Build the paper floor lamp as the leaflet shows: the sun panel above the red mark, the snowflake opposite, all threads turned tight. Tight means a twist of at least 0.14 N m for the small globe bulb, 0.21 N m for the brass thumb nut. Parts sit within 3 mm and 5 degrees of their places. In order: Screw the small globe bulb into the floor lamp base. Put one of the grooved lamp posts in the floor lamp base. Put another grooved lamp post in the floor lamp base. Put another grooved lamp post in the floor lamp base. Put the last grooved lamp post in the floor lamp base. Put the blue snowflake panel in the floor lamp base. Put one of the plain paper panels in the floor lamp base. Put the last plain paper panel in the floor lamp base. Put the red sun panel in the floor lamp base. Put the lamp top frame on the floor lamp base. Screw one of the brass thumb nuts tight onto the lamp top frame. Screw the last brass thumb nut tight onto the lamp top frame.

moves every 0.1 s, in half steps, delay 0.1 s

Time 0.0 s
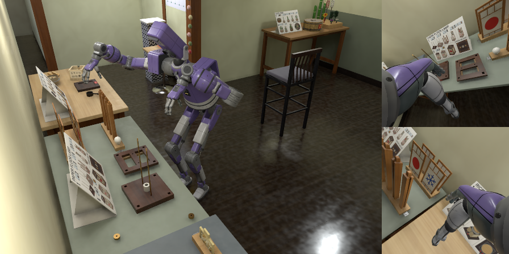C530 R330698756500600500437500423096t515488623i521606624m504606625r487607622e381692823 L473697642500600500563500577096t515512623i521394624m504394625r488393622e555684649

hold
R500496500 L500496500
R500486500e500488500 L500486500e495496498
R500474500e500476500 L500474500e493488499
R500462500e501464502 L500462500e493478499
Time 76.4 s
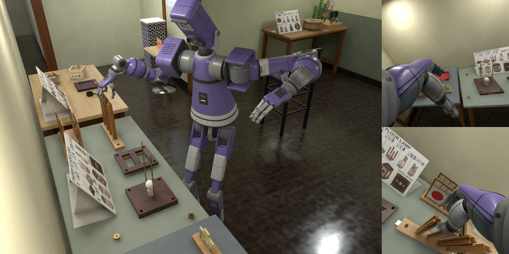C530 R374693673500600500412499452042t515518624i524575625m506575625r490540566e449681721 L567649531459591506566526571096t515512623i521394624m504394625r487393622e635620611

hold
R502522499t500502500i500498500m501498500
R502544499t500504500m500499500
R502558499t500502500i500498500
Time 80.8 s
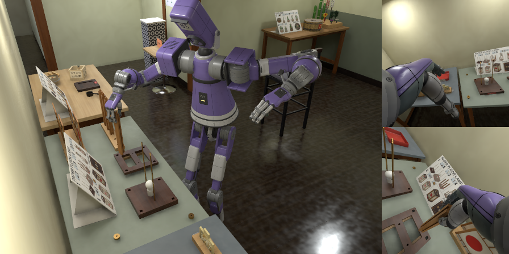C530 R400699611500600501453501412018t516530624i524562625m506563625r490543556e421676702 L567649531459591506566526571096t515512623i521394624m504394625r487393622e635620611

R539498403499472498500e451494419
R540498400497472499500e468514409
R542500396497472499500e481526398
R541500399497472499500e492530394
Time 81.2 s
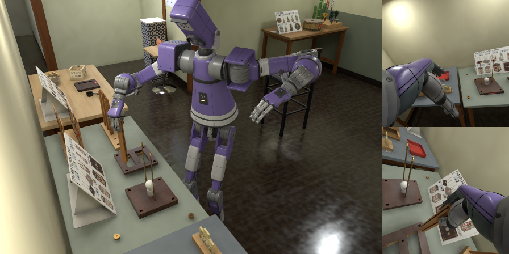C530 R408698590500600501472501404018t516530624i524562625m506563625r490543556e413677683 L567649531459591506566526571096t515512623i521394624m504394625r487393622e635620611

R541500399497472499500
R541498399498472501500
R542498401498472501500
R543500398497472499500
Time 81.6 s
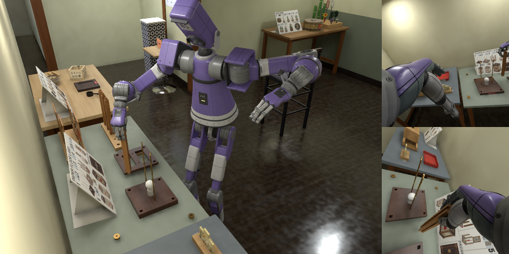C530 R417699569500600501493501400018t516530624i524562625m506563625r490543556e413681660 L567649531459591506566526571096t515512623i521394624m504394625r487393622e635620611

R541502399497472499500
R540502402498472501500
R542502401498474501500
R542504401497474499500
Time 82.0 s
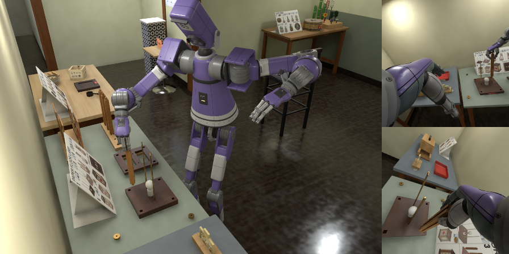C530 R426699547500600501514501401018t516530624i524562625m506563625r490543556e418680638 L567649531459591506566526571096t515512623i521394624m504394625r487393622e635620611

R540504402497472499500
R539506403497474499500
R540506402497474499500
R537510412498476501500
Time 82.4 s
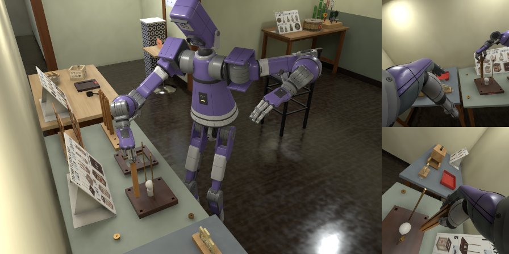C530 R433700528500600501531501405018t516530624i524562625m506563625r490543556e424675623 L567649531459591506566526571096t515512623i521394624m504394625r487393622e635620611

R528518435498482501500
R518526460497490499500
R507520483497496499500
R502506495
